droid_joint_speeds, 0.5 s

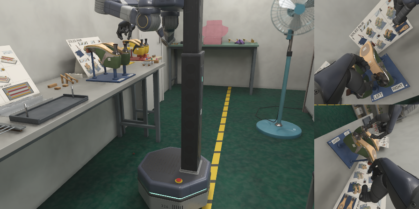R joints 68 66 -42 97 97 -100 -77, 460 -314 1123, 50 0 -86, 0 100 0, 23, tips 16 21 106, 17 73 108, 6 44 74, -10 40 66, -21 39 60. L joints -13 109 -86 94 72 -110 101, 375 -103 1120, 4 11 -99, -100 -4 -5, 35, tips 14 -22 124, 24 -72 125, 7 -72 125, -10 -40 66, -21 -39 60. Torso joints 600. Base. Camera -371 1422 1203, 31 -89 -32, -95 -32 -3

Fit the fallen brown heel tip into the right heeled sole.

[0.00, -0.01, 0.00, 0.00, -0.01, 0.00, -0.01, 0.76, 0.000, 0.000, 0.000, 0.000, 0.000, 0.000, 0.000, 0.000, 0.000, 0.000, 0.000, 0.000, 0.000, 0.000, 0.000, 0.71, 0.07, 0.65, 0.49, 0.16, -0.06, -0.04, 0.63, 0.000, 0.000, 0.000, 0.000, 0.000, 0.000, 0.000, 0.000, 0.000, 0.000, 0.000, 0.000, 0.000, 0.000, 0.000, 0.003, 0.000, 0.000, 0.000]
